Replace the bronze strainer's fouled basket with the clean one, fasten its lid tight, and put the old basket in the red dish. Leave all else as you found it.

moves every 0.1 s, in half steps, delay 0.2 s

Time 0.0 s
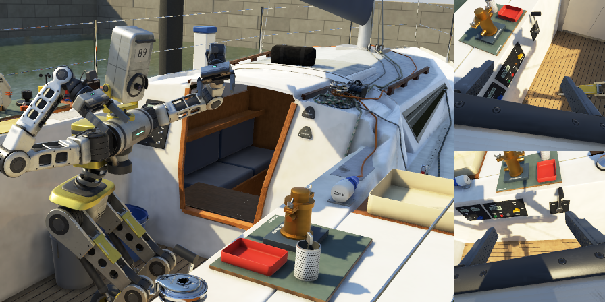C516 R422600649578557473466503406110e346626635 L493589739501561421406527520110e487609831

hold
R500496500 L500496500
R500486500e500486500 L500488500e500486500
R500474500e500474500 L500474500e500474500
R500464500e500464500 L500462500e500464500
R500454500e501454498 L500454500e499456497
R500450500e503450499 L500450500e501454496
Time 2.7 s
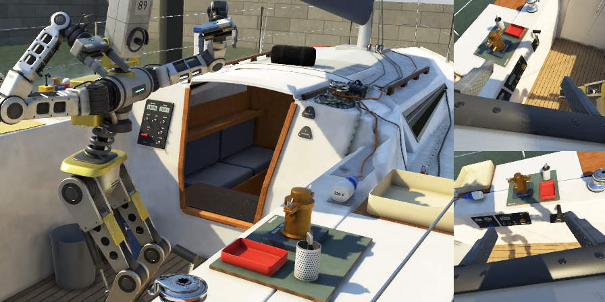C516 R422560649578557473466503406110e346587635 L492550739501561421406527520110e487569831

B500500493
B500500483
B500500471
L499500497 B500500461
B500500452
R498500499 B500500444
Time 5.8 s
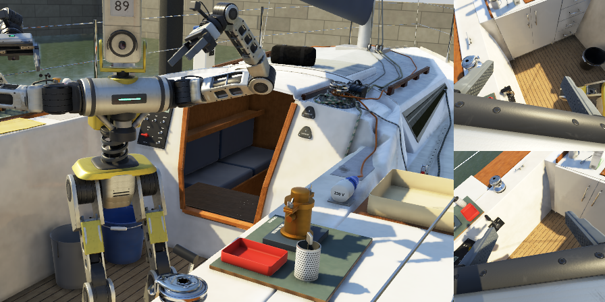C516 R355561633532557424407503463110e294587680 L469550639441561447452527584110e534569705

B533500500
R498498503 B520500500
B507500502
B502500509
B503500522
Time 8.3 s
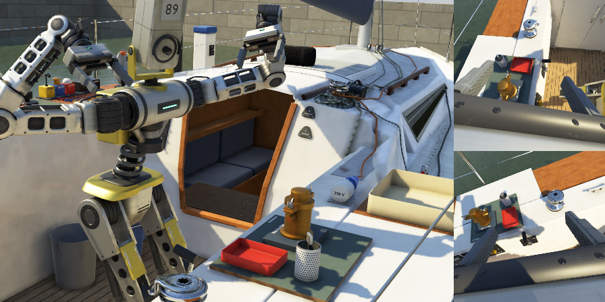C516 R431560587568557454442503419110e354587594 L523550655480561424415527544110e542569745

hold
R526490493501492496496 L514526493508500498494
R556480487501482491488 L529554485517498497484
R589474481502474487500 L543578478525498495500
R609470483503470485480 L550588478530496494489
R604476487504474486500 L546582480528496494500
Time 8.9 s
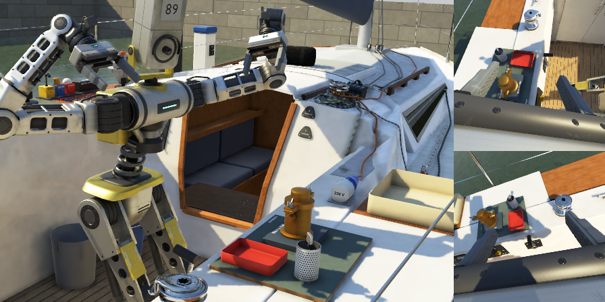C516 R442557585576553463453507412104e360584586 L528560652482570431415524546094e543571742

R590484490505478489500e578500436 L538570482524498496500
R583488494505482492492e607516424 L533564486522498495490
R597496494507484493500e636524424 L543574482525496495500
R618504495506484494492e635524443 L552588479529496492490
R625516498507484497500 L553594477532498492500
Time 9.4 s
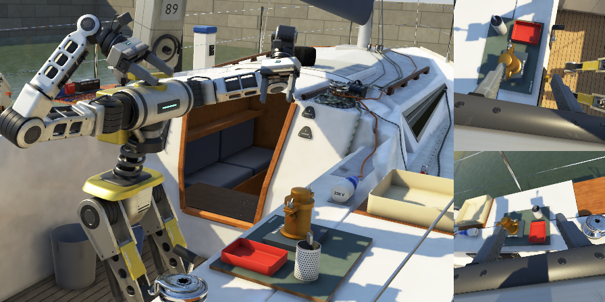C516 R469553582587547483473516405082e387586567 L540581647487585450414516549073e545574735

R621526500506488499493 L553594477533498493489
R615540499504492501500 L553594477533496493500
R612552497502494504492 L553592477532496492490
R606564495500496507500 L553592477532496492500
R597576494499500509493 L553590477532496492494
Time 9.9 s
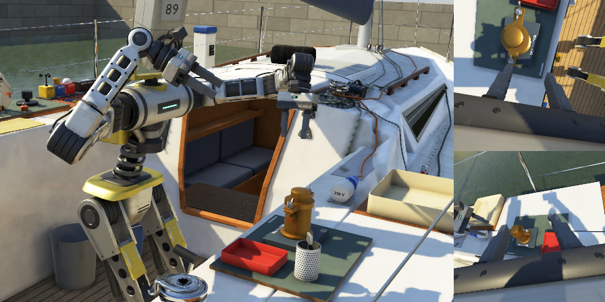C516 R502562581587548495483521404059e415591561 L555607641494597478414506550042e544577719

R586588489496502509500 L545578482526496493500
R576598483492504512493 L534560484520498494500
R564606479491504513500 L520532491510500495500
R551612473490504515494 L507510497
R537616469487506516500
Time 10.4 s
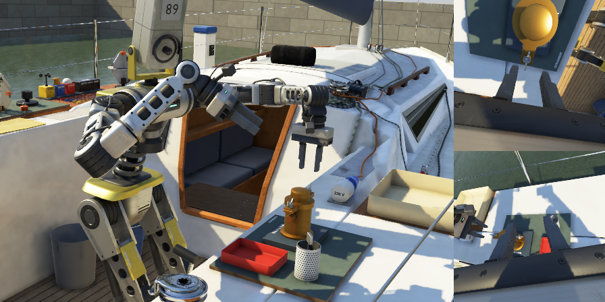C516 R525586578582557491479514403045e427600562 L565625636500600500413500549036e540581703

R525616466486506517497
R512598470488504514500
R504570476491504511500
R500538486496502507500
hold
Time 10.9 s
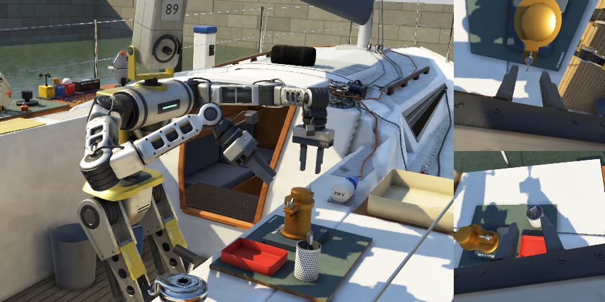C516 R531614570573566481474501403036e428607564 L565625636500600500413500549036e540581703

hold
hold
hold
L501522498
L501544498
L501556498502498501500
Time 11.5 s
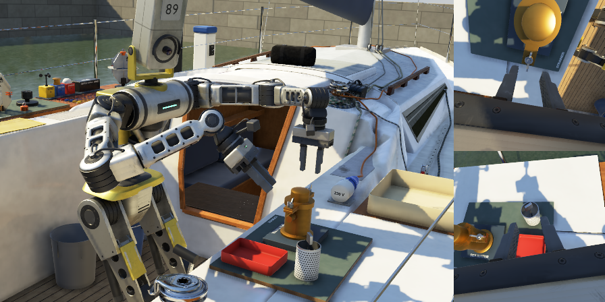C516 R531615569572567481474500403036e428608564 L565627636500600499413501549036e540582703

L501556498
L499550497
L500536500
L500518500
hold
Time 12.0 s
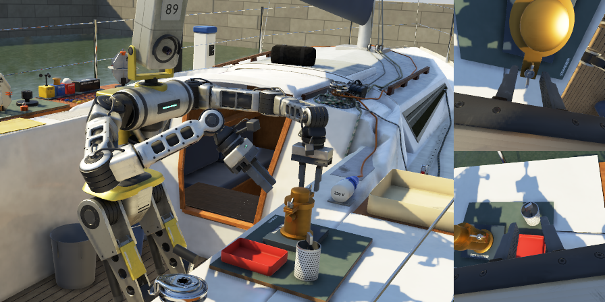C516 R531615569572567481474500403036e428608564 L566640636500600500412500548036e541589703

hold
L500500500500500500464
hold
hold
hold
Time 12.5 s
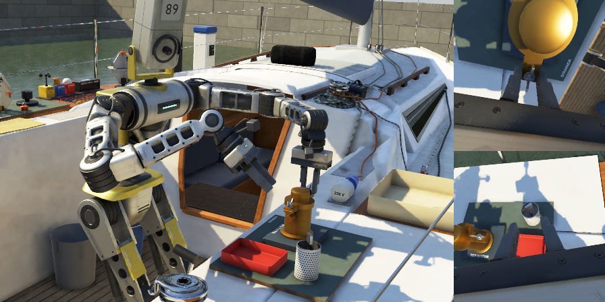C516 R531615569572567481474500403036e428608564 L566641636500600500412500548016e541589703

L500500500498494499500
L501500498498462499500
L501500498500426500500
L500500500500410500500
L500500500500408500500
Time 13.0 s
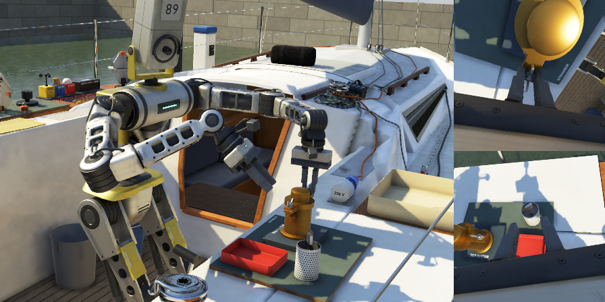C516 R531615569572567481474500403036e428608564 L566641636500600500402500522016e541589703

L500500500500408500500
L500500500500408500500
L500500500500408500500
L500500500500414500500
L500500500500446500500
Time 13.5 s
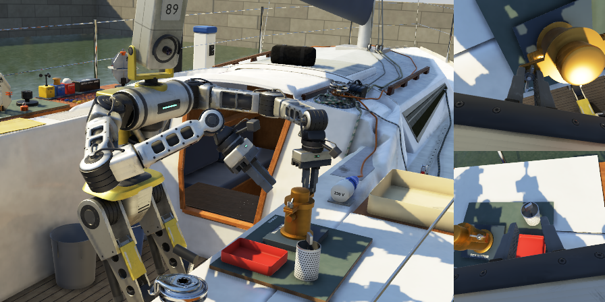C516 R531615569572567481474500403036e428608564 L566641636500600500420500439016e541589703

hold
hold
hold
L498500499500500500530
hold
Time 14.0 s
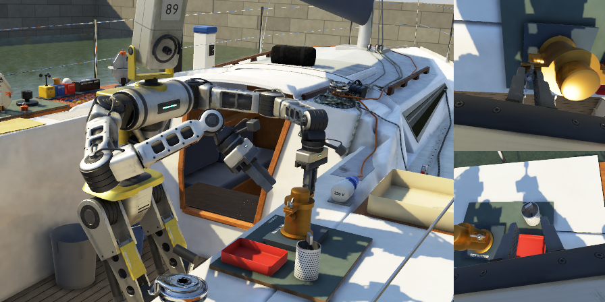C516 R531615569572567481474500403036e428608564 L566641636500600500437500422016e541589703

hold
hold
L513496502
L537486502500498500500
L547484509500496500500
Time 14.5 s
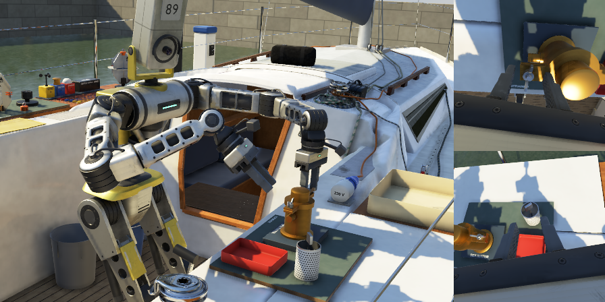C516 R531615569572567481474500403036e428608564 L567641636500600500437500422046e541589703

L540492519500494500500
L524500530500494500500
R500500500 L508500543500494500500
L486500543500494500500
L466500538
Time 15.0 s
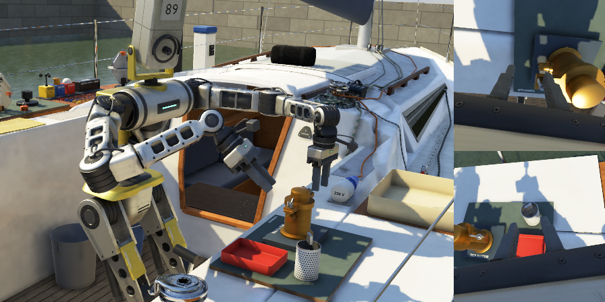C516 R531615569572567481474500403036e428608564 L574639641500600500441500419046e542588706

L455500521502496501500
L452500500502496501500
L463500480500496500500
L481500466500496500500
L500500460502496501500
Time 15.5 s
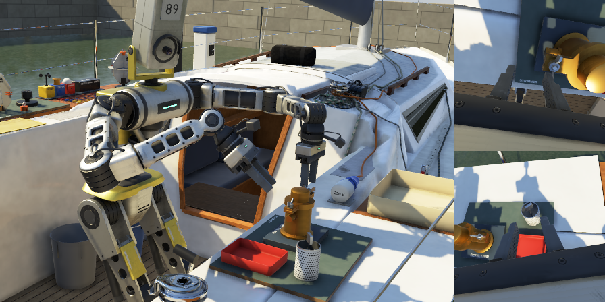C516 R531615569572567481474500403036e428608564 L565639645501600500445500416045e544588714

L522500459500496500500
L537500472497496501500
L547500490500494500500
L540500512500494500500
L525500528498494499500
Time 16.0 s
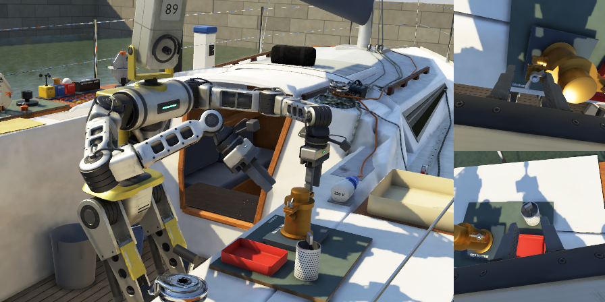C516 R531615569572567481474500403036e428608564 L571639637500600500449500414046e540588702

L508500539
L489500543501496498500
L469500537503494499500
L454500523502494501500
L451500502502496501500
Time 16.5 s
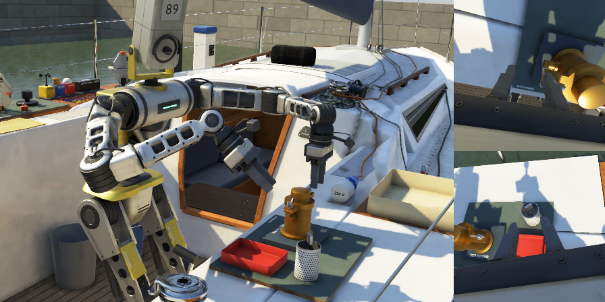C516 R531615569572567481474500403036e428608564 L571638645501600500453500412046e544588713

L460500481500496500500
L479500467499496502500
L497500460499496502500
L518500462
L537498469500496500500
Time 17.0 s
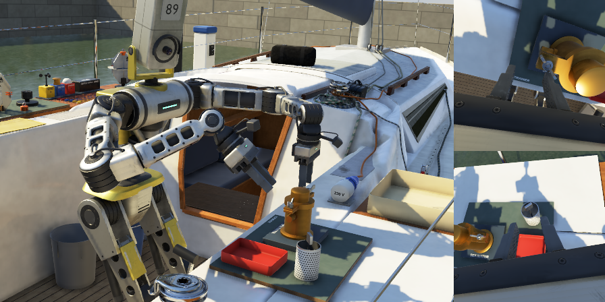C516 R531615569572567481474500403036e428608564 L564639641500600500458500409045e543588710

L545498489500494500500
L544500510498494499500
L530500527498496499500
L511500538500496500500
L490500541501494498500
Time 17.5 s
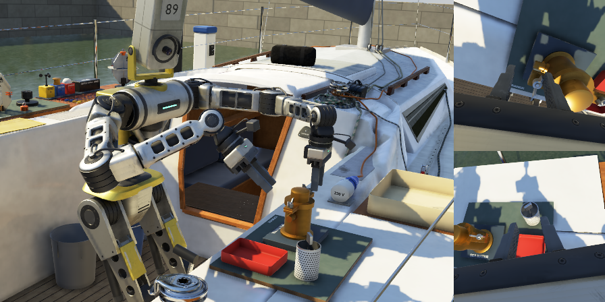C516 R531615569572567481474500403036e428608564 L573638640500600500461499408046e541588705

L469500537501494498500
L455500521500496500500
L451500502501496503500
L460500484502496501500
L476500468500496500500
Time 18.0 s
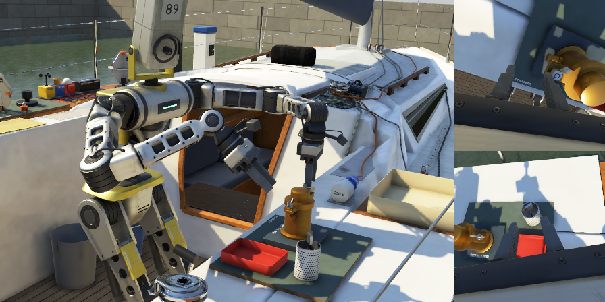C516 R531615569572567481474500403036e428608564 L565638647500600500466500406045e545589716

L496500462499496502500
L516498460499496502500
L536498471500496500500
L546498487498494499500
L544500510498494499500
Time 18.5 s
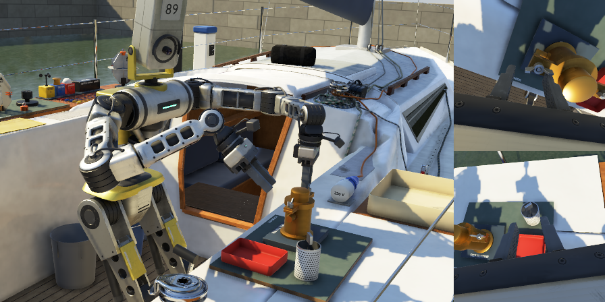C516 R531615569572567481474500403036e428608564 L566638638500600500470500405046e542588706

L533500526500496500500
L514500538501496498500
L492500542501494498500
L472500536500494500500
L455500521500494500500
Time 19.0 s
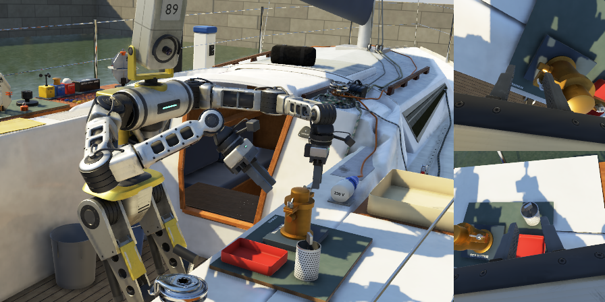C516 R531615569572567481474500403036e428608564 L572638644500600500474500403046e543588711

L451500502502496501500
L456500483502496501500
L472500470
L494500462499496502500
L515500462499496502500
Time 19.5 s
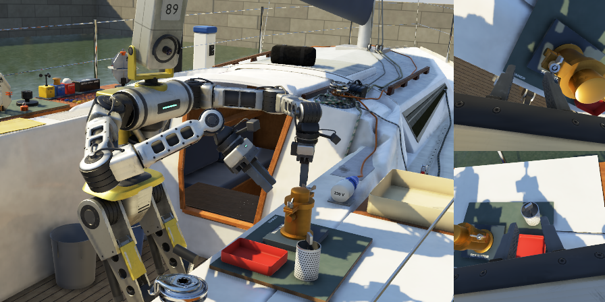C516 R531615569572567481474500403036e428608564 L562638644501600500479500402045e544588714

L534498470500496500500
L543498490500496500500
L541500510500494500500
L517502506
L479504481
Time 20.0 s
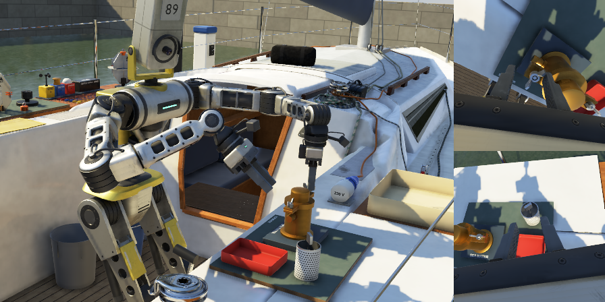C516 R531615569572567481474500403036e428608564 L570638639500600500484500401046e542588705

L464506472
L479510484
L497512498
hold
hold
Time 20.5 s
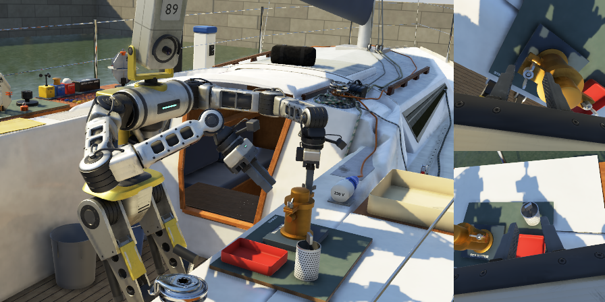C516 R531615569572567481474500403036e428608564 L565640636500600500484500401046e541589703

L500500500498500499460
L502500501500500500460
L502500501500500500472
hold
hold
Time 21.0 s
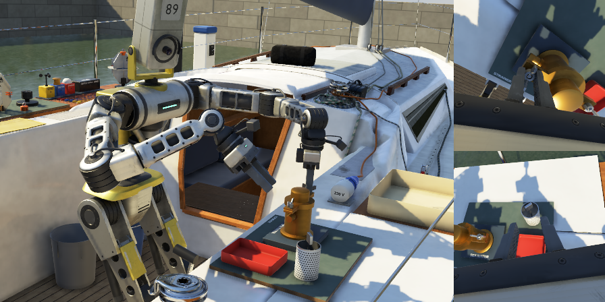C516 R531615569572567481474500403036e428608564 L566640636500600500484500401015e541589703

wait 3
L500482500
R501502503501504503500 L496464502
R507508512503524509500 L480456520500502500500
R514514523507546519500 L461462541500506500500
R519518536512562525500 L443480561500508500500e521488574
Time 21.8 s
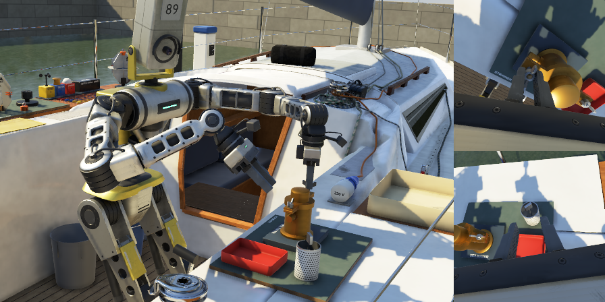C516 R531616569570568479471500404036e431608565 L565635636500600500484500401015e542586706

R520518542519570526500e616474542 L432504571501510503500
R518520545523572527500e605446544 L436536566501508503500
R519520548525574524500e594428547 L447564552501506503500
R519522551528574519500e582432551 L468590531502504501500
R519518551530574512500e568440554 L490602512e501528510
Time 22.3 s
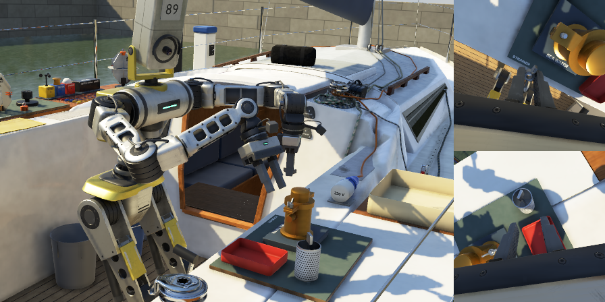C516 R536621580531586460421500439036e460598576 L549636653501600499477500403015e546588726

R521516552532574509500e556448553 L498604503e497548501
R524518554533572505500e549456553 L498602499
R529518555534572499500e540482548 L500588500
R529516555533572493500 L501564498
R528518549530566491500 L498544499
